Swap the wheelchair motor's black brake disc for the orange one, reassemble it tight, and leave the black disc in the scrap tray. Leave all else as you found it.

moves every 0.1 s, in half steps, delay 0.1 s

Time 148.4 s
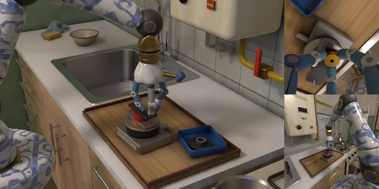C527 R504635492500600500418500443023t500481646i517510646m483510646e427546486

R500500500498424500500t500498500i502501500m499501500
R500500500500402500500t500497500i502501500m498502500
R500500500500392500500
R500500500500390500500t500498500i501500500m499501500
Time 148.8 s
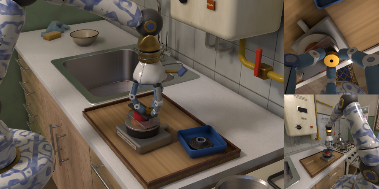C527 R504635492500600500454500411028t500479647i519512646m480510647e428546484

R500500500500392500500i501500500
R500500498500390502500i501500500
R500500500500390502500m500501500
R500500500500392500500i501500500
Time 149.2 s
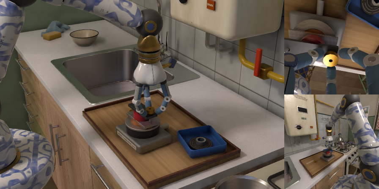C527 R504635492500600500532500405030t500477647i520512646m479511647e428546481

R500498500500390500500
R500498500500390500500
R500500500500388500500
R500500500500390500500
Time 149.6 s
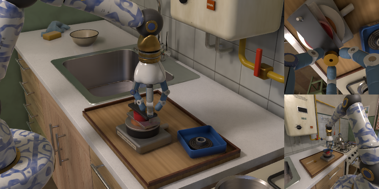C527 R504635492500600500590500456031t500477647i520512646m479512647e428546479

R500500500500390500500
R500500500498390500500
R500500500498390500500
R500500500500390502500
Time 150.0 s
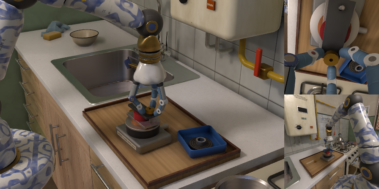C527 R504635492500600500594500534031t500477647i521512646m479512647e429546476

R500500500500390502500
R500500500500388500500e503502478
R498500500500390500500
R500500498500392500500
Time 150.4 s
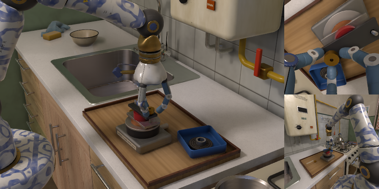C527 R504635492500600500541500591031t500477647i521512646m479512647e430546473

R500500500500390500500
R500498500500390500500
R500498500500390500500
R500500500500390500500
